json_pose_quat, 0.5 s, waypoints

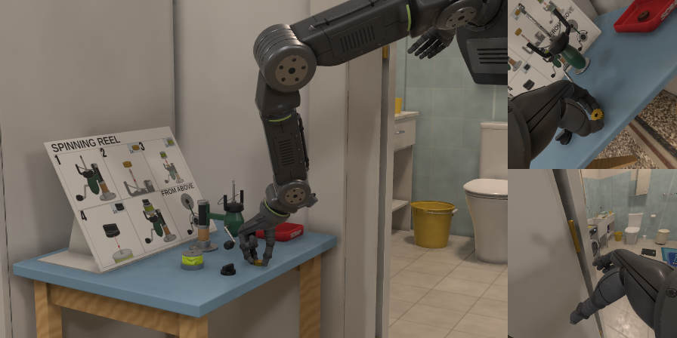R 491 -103 460, 59 47 -66, 64 -76 2, 81, tips 13 -10 103, 18 89 104, 3 90 105, -11 90 102, -24 88 86. L 412 396 14, 0 0 -100, -95 -33 0, 17, tips 13 -24 104, 20 -54 106, 6 -53 105, -8 -34 49, -18 -33 44. Base. Camera -831 1138 437, 85 -50 -16, -51 -86 0
{"right": {"position": [0.491, -0.103, 0.460], "rotation": [0.132, -0.853, -0.316, -0.393], "gripper": 0.081, "thumb": [0.013, -0.010, 0.103], "index": [0.018, 0.089, 0.104], "middle": [0.003, 0.090, 0.105], "ring": [-0.011, 0.090, 0.102], "little": [-0.024, 0.088, 0.086]}, "left": {"position": [0.412, 0.396, 0.014], "rotation": [0.001, -0.814, 0.580, 0.001], "gripper": 0.017, "thumb": [0.013, -0.024, 0.104], "index": [0.020, -0.054, 0.106], "middle": [0.006, -0.053, 0.105], "ring": [-0.008, -0.034, 0.049], "little": [-0.018, -0.033, 0.044]}, "base": [0.000, 0.000, 0.000]}

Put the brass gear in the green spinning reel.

{"left": {"position": [0.417, 0.396, 0.094], "rotation": [0.087, -0.803, 0.588, -0.041], "gripper": 0.002, "thumb": [0.014, -0.035, 0.101], "index": [0.019, -0.048, 0.104], "middle": [0.005, -0.048, 0.103], "ring": [-0.008, -0.035, 0.047], "little": [-0.018, -0.034, 0.043]}}
